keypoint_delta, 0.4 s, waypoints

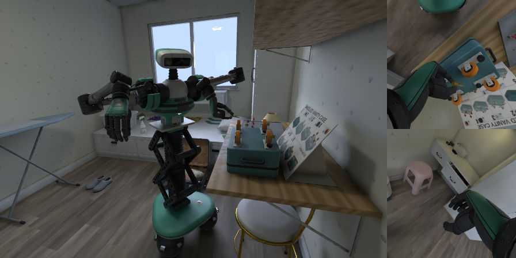R -257 219 646, 1 100 0, 9 0 -100, 42, tips 15 18 125, 21 75 125, 4 76 125, -12 76 122, -28 78 109. L 190 239 977, 89 33 -32, 35 -94 0, 0, tips 16 -38 124, 15 -61 125, 7 -45 63, -10 -43 56, -22 -42 51. Base. Camera 1336, -1 30 95, 100 4 0

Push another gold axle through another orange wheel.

R500500500500500505501500496t500500499i500500500m500500500r500500500l500500500 L431599390489432457504434463t501488496i502512496m500500500r500500500l500500500 B500500500
